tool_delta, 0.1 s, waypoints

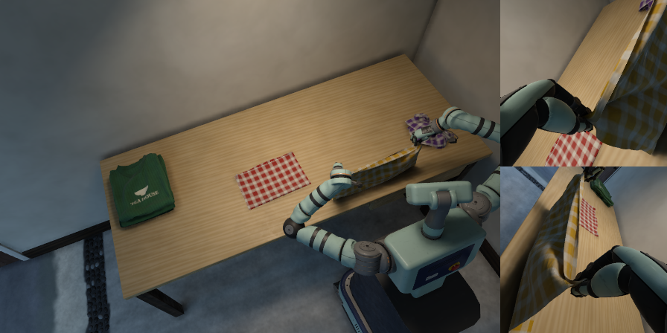R 618 1381 891, 0 100 4, -100 0 7, 0, tips 13 36 105, 18 41 105, 4 38 105. L 251 1382 742, 0 100 5, -5 5 -100, 0, tips 7 -37 104, 18 -38 104, 2 -42 107. Base. Camera 2394, -8 86 50, 100 9 0

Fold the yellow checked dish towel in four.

R530488529500500500500t504534482i496478487m501490493 L511531528500500500500t510468483i496519489m502515491 B499500500
